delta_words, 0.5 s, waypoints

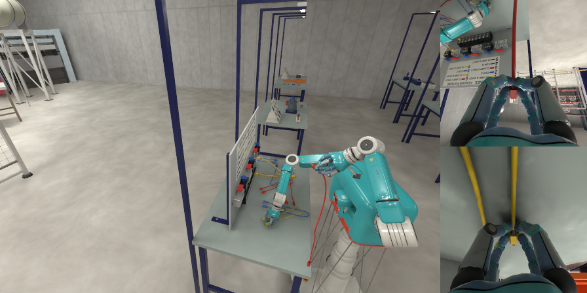R 326 1214 1077, -24 97 -10, -36 -18 -92, 17, tips 0 -11 124, 10 0 124, 0 19 124, -19 0 123. L 420 548 770, -57 73 38, 4 48 -87, 12, tips 0 9 121, 9 0 122, 0 -17 123, -17 0 123. Base. Camera 1230, -1 48 88, 100 2 0

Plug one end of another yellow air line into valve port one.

R up 4 tipaway 0 close 17t500528480i462500466m500463473r537500473 L left 1 tipaway 0 close 12t500482487i472500478m500531478r531500478 B500500500
